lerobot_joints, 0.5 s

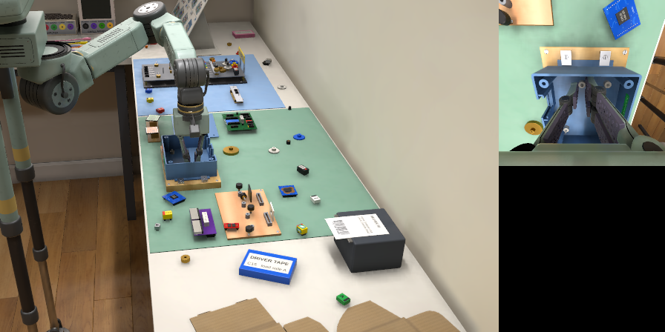R joints -42 106 84 127 73 85 5, 569 -149 822, 0 0 -100, -100 -1 0, 11. Torso joints 567. Base. Camera 437 -1542 1578, 17 86 -48, 98 -19 2
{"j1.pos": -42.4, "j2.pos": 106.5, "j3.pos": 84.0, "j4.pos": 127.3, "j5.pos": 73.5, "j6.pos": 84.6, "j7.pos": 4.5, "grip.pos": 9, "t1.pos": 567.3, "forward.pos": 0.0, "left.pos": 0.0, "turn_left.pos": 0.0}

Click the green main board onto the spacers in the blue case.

{"j1.pos": -42.5, "j2.pos": 106.7, "j3.pos": 83.5, "j4.pos": 127.2, "j5.pos": 73.0, "j6.pos": 84.9, "j7.pos": 4.6, "grip.pos": 22, "t1.pos": 567.4, "forward.pos": 0.0, "left.pos": 0.0, "turn_left.pos": 0.0}
